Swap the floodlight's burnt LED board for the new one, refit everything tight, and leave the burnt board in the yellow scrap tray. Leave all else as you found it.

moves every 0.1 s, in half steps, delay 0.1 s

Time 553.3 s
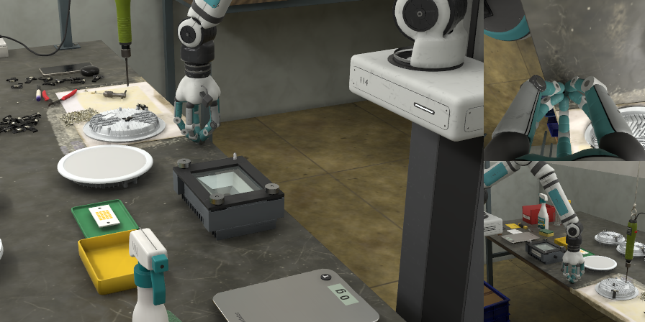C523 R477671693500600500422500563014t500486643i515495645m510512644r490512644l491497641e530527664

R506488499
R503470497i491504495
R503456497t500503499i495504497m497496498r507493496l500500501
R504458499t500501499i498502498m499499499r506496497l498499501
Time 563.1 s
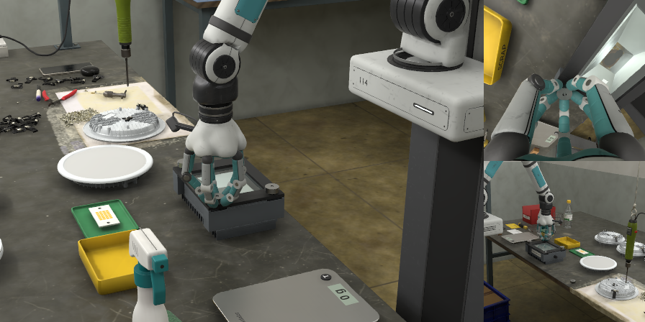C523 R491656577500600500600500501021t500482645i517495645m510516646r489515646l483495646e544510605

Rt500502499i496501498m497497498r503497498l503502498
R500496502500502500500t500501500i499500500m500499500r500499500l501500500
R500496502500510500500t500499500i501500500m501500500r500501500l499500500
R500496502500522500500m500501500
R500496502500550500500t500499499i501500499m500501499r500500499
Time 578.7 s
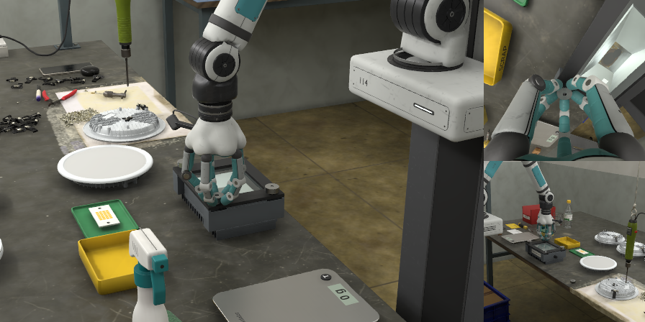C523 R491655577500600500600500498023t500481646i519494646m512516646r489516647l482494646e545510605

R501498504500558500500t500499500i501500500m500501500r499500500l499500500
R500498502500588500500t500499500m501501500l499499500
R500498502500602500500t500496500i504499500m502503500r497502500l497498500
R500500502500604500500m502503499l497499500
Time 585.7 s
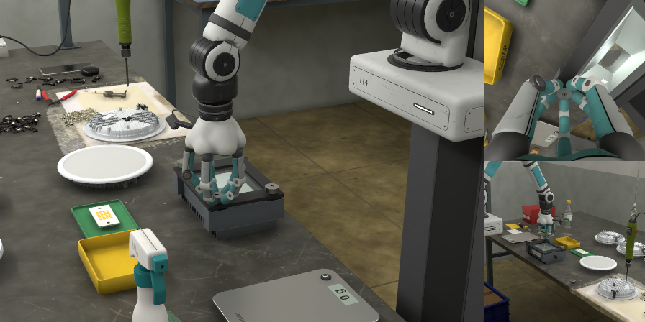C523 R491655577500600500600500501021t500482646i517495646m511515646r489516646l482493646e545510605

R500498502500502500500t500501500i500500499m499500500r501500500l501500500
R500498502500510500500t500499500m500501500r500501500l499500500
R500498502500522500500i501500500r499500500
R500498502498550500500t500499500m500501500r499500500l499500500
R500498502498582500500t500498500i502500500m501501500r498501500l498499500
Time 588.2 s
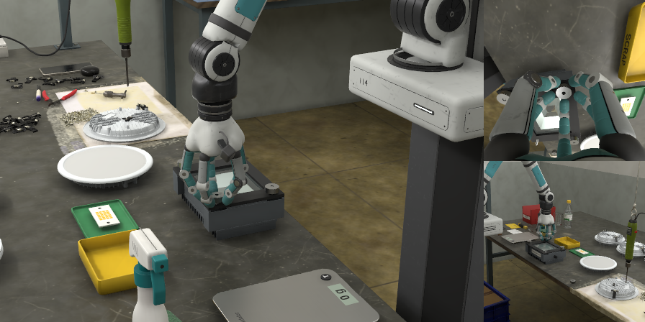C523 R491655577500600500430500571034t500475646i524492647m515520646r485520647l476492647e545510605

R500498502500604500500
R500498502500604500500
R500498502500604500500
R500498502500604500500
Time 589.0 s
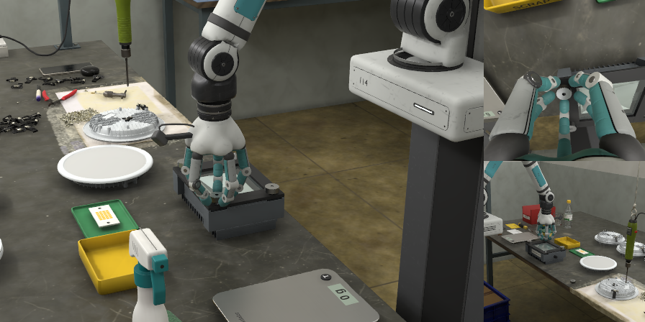C523 R490655577501600500568500573034t500475646i524492647m515520646r485520647l476492647e545510605

R500498502500500500500
hold
hold
Rt500502500i497501500m498498500r502497500l503501500
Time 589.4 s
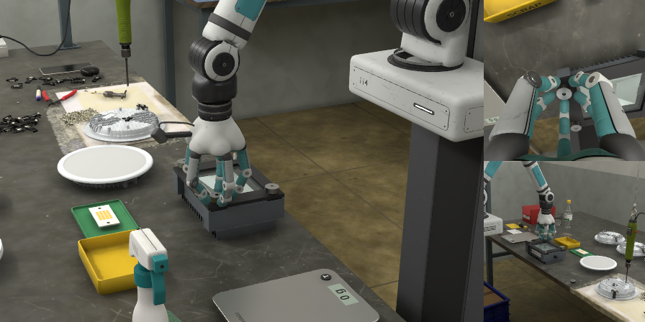C523 R490654577500600500571500570034t500475646i524492647m515520646r485520647l476492647e545510605

Rt500504500i495502500m497496500r503496500l505502500
R502498501498498500500i495502500r503495500
R502498501498494500500t500504501i494502500m497496500r503495500l505502500
R501498504500478500500t500504501i495502500m497496500r501499500l505502500
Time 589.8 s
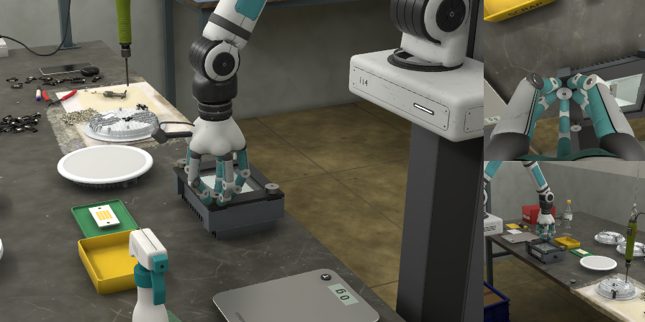C523 R491654577500600499571500571026t500479646i520494647m512517646r488517647l481494647e545510605

R501498504500458500500t500504500m497496500
R500500502500432500500t500503498i495501497m498497498r505494497l505502497
R500500502500410500500t500505496i490502494m495493495r509489494l510504494
R500500502500400500500t500506496i489502494m495492494r509489493l511505493
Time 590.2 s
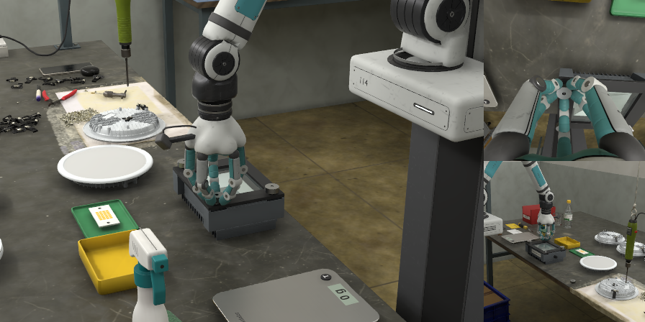C523 R491654577500600500537500593022t500481647i518495647m511515647r488516647l482493647e545510605

R500498502500398500500t500507496i488503493m494491494r509488492l512506492
R500498502500396500500t500508496i487503493m494490494r509488492l513507492
R500498502498396500500m494491494
R500496502498398500500r508488492
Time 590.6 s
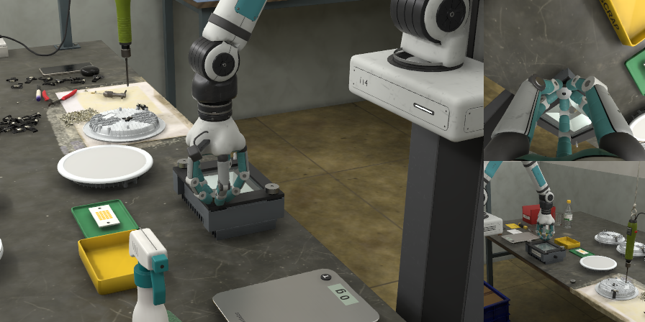C523 R491655577500600500471500596020t500481646i517495646m510514646r489515647l483493646e545510605

R501498504500398500500
R500498502500396500500
R500496502500396500500
R501498504498398500500
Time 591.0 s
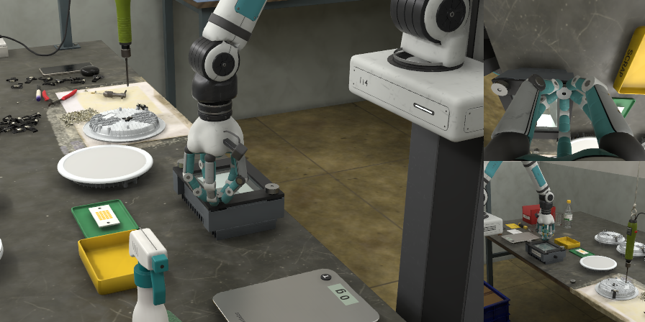C523 R491655577500600500408500538020t500481646i517495647m511514646r489515647l483493646e545510605

R501498504498398500500i486502493
R501496504500398500500
R501498504500396502500
R501498504500396502500
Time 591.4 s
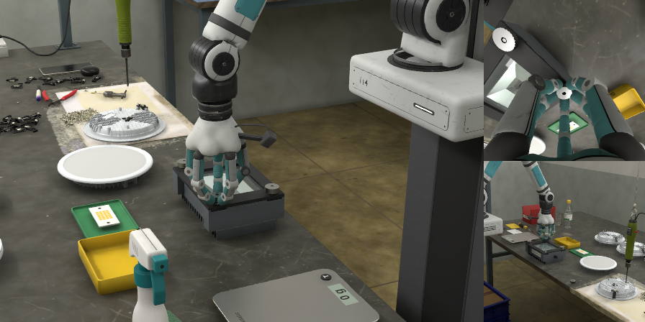C523 R491654577500600500404500472020t500481646i517495647m511514646r490515647l483493646e545510605

R501496504500398500500i486503492r506488493l512507493
R499498502500398500500
R499498504500398500500
R501496504500396500500
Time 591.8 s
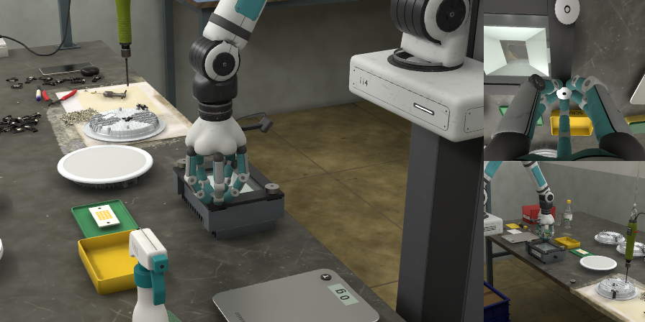C523 R491655577500600500451500413020t500481646i517495647m511514646r490515647l483494646e545510605

R499498502500396500500
R499498502500398502500
R499496502500398502500
R500496502500396500500
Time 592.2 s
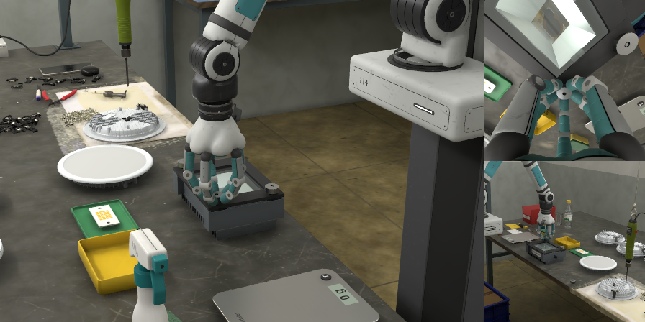C523 R491654577500600500527500404021t500482646i517495646m511514646r489515647l483494646e545510605

R500496502500396500500
R500496502498398500500
R500496502498398500500i486502493m492492495r506487493
R499494504500398500500
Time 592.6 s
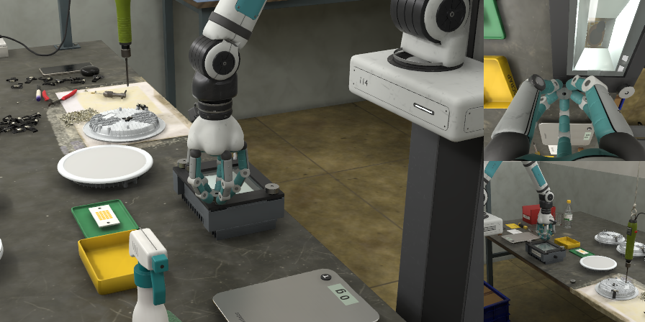C523 R491654577500600500587500451021t500482646i517495646m511514646r489515647l483494646e545510606

R501496504500428500500
R500496502500470500500
Ri487502493m493492494l512506493
R500498502t500505497i490501495m495495496r505490495l509505495
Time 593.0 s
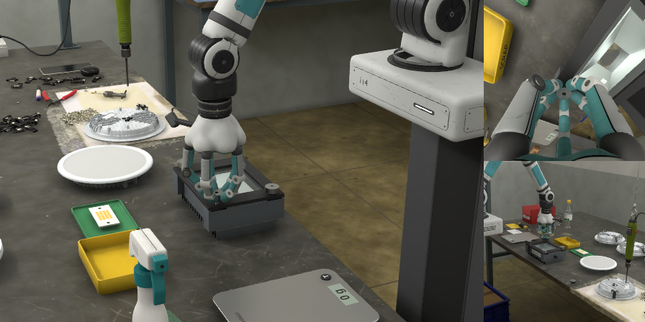C523 R491653577500600500600500501021t500482646i517495646m510515646r489515647l483494646e545510606

hold
R500490502
R500478502
R498474511499510502500
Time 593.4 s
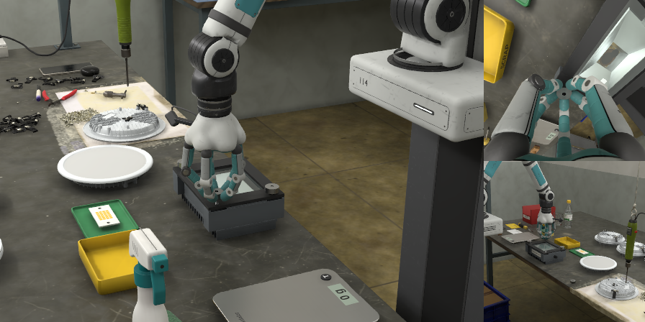C523 R491652577500600500600500501021t500481646i517495646m510515646r489515647l482494646e546509606

R495478524500522500500
R491484541500538500500
R483488558500552500500
R480492577500564500500
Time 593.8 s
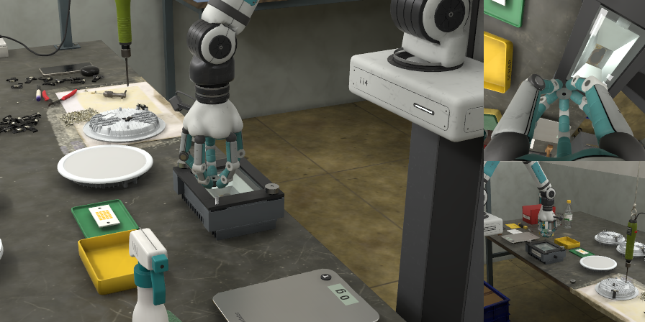C523 R489648582500600500599500484021t500481646i517494646m510515646r489515647l482494646e548507609

R477496590500576500500t500506497i489501494m495493496r506488493l511506493
R475498599500584500500t500507496i487502493m494492495r507487492l513506492
R473498601500586500500t500508496m493491494r507486492l514507492
R473498601502586500500
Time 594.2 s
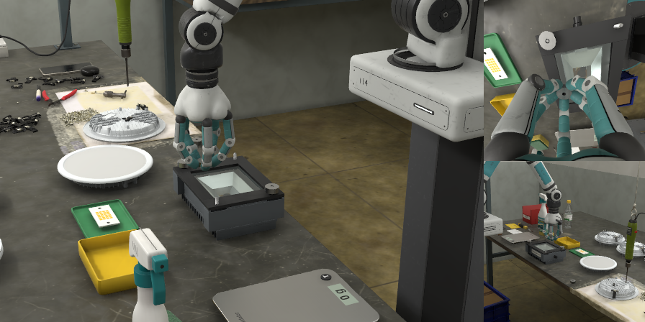C523 R483648603500600499569499428021t500481645i517494646m511515646r489515647l483494646e546506618

R473498599502586500500
R473498599502586500500
R475500599500586500500
R475500599500586500500
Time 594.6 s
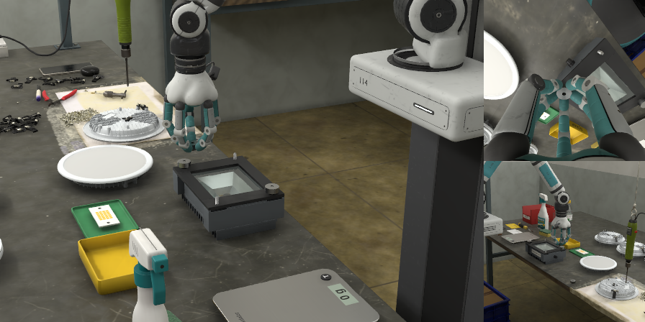C523 R477648625500600499510499401021t500482645i517494646m511514645r489515647l483494646e543507627

R473498599502586500500
R473498599502586500500
R475498599502586500500
R475498599502586500500
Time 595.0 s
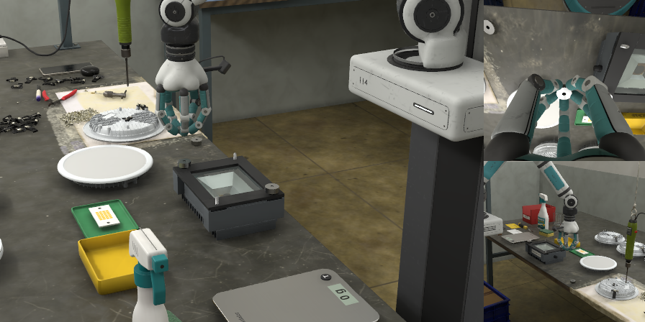C523 R471648647500600499447499415021t500481645i517494646m511514645r489515647l483494646e540510636

R475498599502586501500
R475502599500586502500
R474504597500586500500
R476518588502584500500
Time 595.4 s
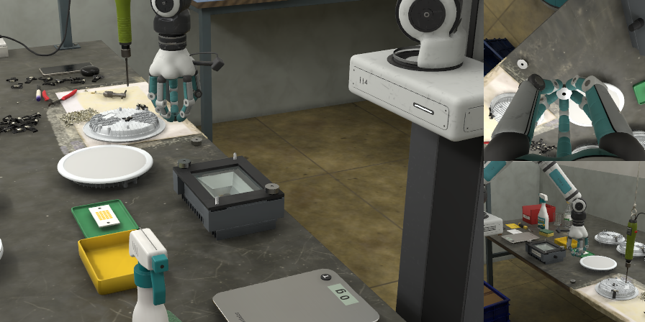C523 R464648669500600499406500465021t500482645i517494646m511514645r489515647l483494646e536514646

R481538575502578500500
R486556555500574500500
R492566537500570502500
R496566519502562501500
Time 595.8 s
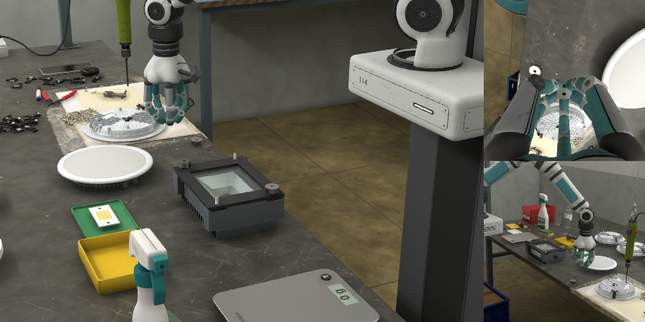C523 R460658684501600499403501524021t500482645i517494646m511514645r489515647l483494646e529524655

R500560508502554500500
R500546502500536502500
R502532500500514502500m493493495r508487492l514506492
R504522499t500506498i490501495m494495497r506489494l511505494
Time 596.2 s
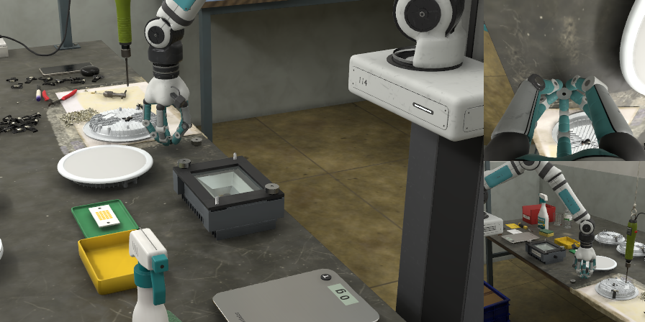C523 R459671686500600499416500555021t500482645i517494646m511514645r489515647l483494646e524533659

R502516500t500505498i491501496m495496498r506490495l510505495
R502508500m495496497r505490494l510505494
Ri490501495
Rt500507496i488501494m494494495r506489493l512506493
Ri487502493m494493495r507487492l513506492
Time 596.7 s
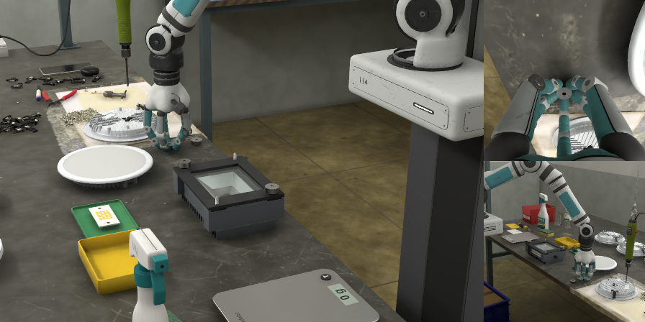C523 R460674686500600500416500555021t500481646i517494646m510515645r489515646l483494646e522535659

Ri488502494r507488493l512506493
Rt500503498i494501497m497497498r503495497l506503497
Rt500500501i501500500m500501500r500500501l499500500
Rt500499500r499501500
Rt500499500m500501500l499500500
Ri501499500m500501500l499500500
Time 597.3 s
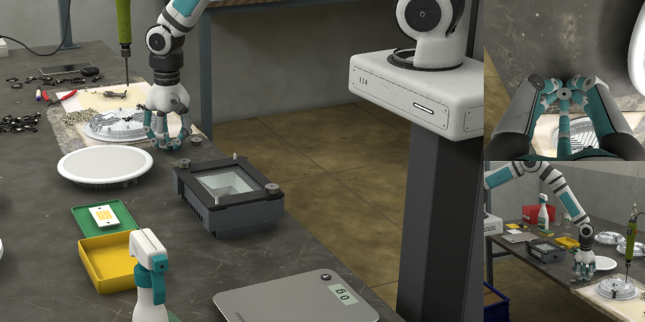C523 R460674686500600500416500555023t500480646i519494646m511516646r488516647l481493646e522535659

Rt500498500i502499500m501502500r499501500l498500500
Rt500496500i504498500m503503500r497504500l496499500
Rt500496500m502502500l497499500
Rt500498500r496504500
Ri501500500
R502490500t500501500
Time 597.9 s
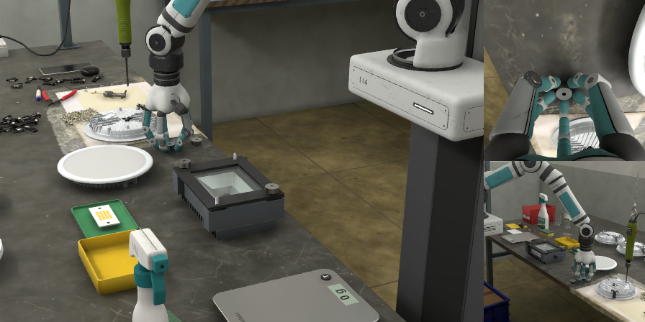C523 R460674686500600500416500554031t500476646i522493646m513518646r486519646l478492646e522535659

R502476500r501500500
R502462500t500500501i501500500m501501500r501500500l499500500
R504454499500502500500t500499500
R502440493500522500500t500499500m501502500l499500500
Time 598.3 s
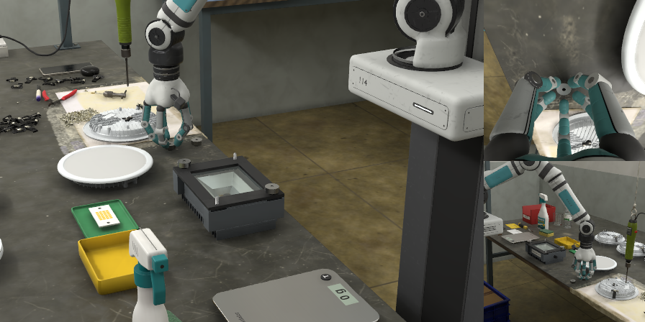C523 R459671686500600500416500554032t500476646i522493646m513518646r485520646l478492646e524532659

R503422487500550500500t500499500i501500500m501501501
R507420471500566500500
R513432454500568500500
R515450433500568498500
